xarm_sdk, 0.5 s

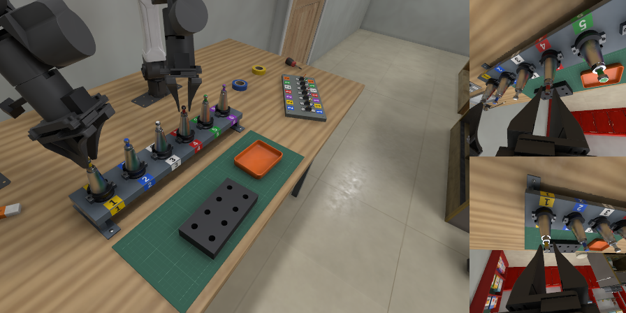R 324 -125 147, 40 14 -90, -33 94 0, 20. L 345 114 146, 30 -31 -90, 71 70 0, 21. Camera 686 -269 472, -32 65 -69, 85 52 9
right.set_servo_cartesian([323.6, -124.9, 147.4, 179.9, 25.4, -160.9])
right.set_gripper_position(232)
left.set_servo_cartesian([345.1, 114.3, 146.3, -179.9, 25.2, 134.4])
left.set_gripper_position(233)

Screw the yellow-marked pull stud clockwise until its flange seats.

right.set_servo_cartesian([324.2, -128.4, 146.0, 179.8, 25.1, -98.1])
left.set_servo_cartesian([343.3, 113.1, 146.4, -179.9, 25.4, 197.4])
left.set_gripper_position(226)
